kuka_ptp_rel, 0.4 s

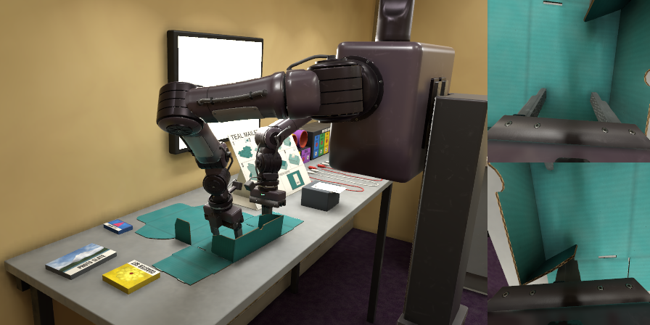R joints 81 29 -115 93 -58 -4 64, 424 -106 943, -7 9 -99, 100 -1 -7, 0. L joints 82 25 -118 89 -45 0 62, 456 48 937, 0 -26 -97, -100 1 0, 80. Torso joints 915. Base. Camera -257 914 1474, 59 -77 -25, -79 -61 3

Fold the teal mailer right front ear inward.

R: PTP_REL {A1 -1.61, A2 -5.26, A3 1.38, A4 -0.45, A5 -2.16, A6 1.28, A7 5.02}
L: PTP_REL {A1 -0.07, A2 -0.04, A3 -0.03, A4 -0.02, A5 0.06, A6 -0.07, A7 0.00}
